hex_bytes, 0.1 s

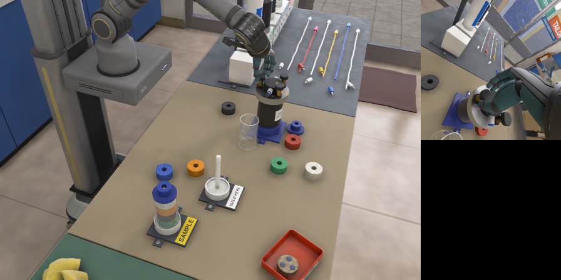R 163 628 1013, 0 100 -1, 65 1 76, 32, tips 13 17 104, 18 61 105, 4 61 105. Base. Camera 830, 1 66 75, 100 -1 0

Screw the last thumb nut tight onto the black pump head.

7FB7FD8007F08036999B1800800800800800800800800800800800800
